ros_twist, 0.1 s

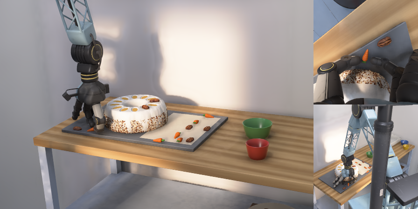R 610 49 19, 0 1 -100, 22 97 1, 24, tips 0 -25 158, 30 125 157, 0 22 161, -30 123 159. Base. Camera -303 -1434 669, 60 74 -32, 76 -64 -6

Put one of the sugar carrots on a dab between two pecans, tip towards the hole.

twist: {linear: {x: 0.000, y: -0.003, z: -0.001}, angular: {x: 0.00, y: 0.00, z: -0.52}}
gripper: {position: 0.023}
thumb: {thumb_x: 0.000, thumb_y: 0.009, thumb_z: 0.000}
index: {index_x: 0.000, index_y: 0.000, index_z: 0.000}
middle: {middle_x: 0.000, middle_y: -0.011, middle_z: 0.000}
ring: {ring_x: 0.000, ring_y: 0.000, ring_z: 0.000}
cmd_vel: {linear: {x: 0.000, y: 0.000}, angular: {z: 0.00}}
